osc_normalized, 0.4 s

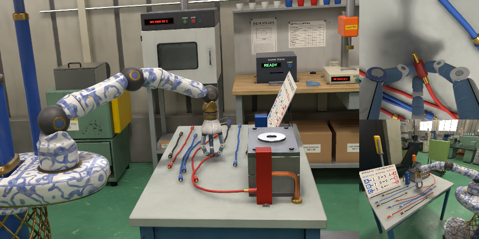R 618 276 874, 0 -2 -100, 8 -100 2, 17, tips 0 -16 145, 17 8 147, -14 5 145. Base. Camera 603 -1600 1525, -6 96 -26, 100 4 -6

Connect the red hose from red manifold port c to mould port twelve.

[0.272, -0.072, 0.047, 0.010, -0.003, -0.263, 0.98, 0.000, 0.016, -0.010, -0.021, -0.006, -0.015, 0.023, -0.018, -0.012, 0.000, 0.000, 0.000]
